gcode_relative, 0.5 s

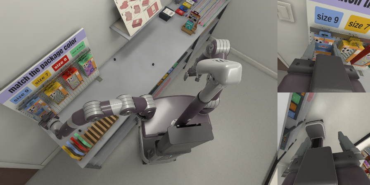R 343 -226 216, 0 0 -100, 0 -100 0, 94. L 106 828 405, 67 72 -17, 73 -69 0, 55. Base. Camera -292 293 1435, 41 -7 -91, -11 -99 2

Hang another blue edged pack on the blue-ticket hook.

T1 G91 G1 X0.4 Y-0.3 Z-0.2
T2 G91 G1 X11.8 Y11.5 Z0.6 A0.0 B0.2 C-1.4 S52.3
